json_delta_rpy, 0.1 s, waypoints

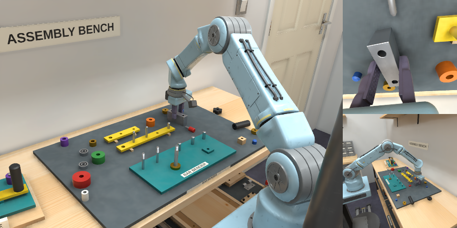R 647 -201 47, 1 0 -100, -15 99 0, 30. Base. Camera -161 614 622, 64 -63 -44, -68 -73 5

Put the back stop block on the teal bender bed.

{"arm": {"position": {"x": 1.3, "y": -1.4, "z": -0.9}, "rotation": {"roll": 0.2, "pitch": 0.3, "yaw": -0.6}, "grip": 0.16}, "base": {"forward": 0.0, "left": 0.2, "turn_left": 0.0}}
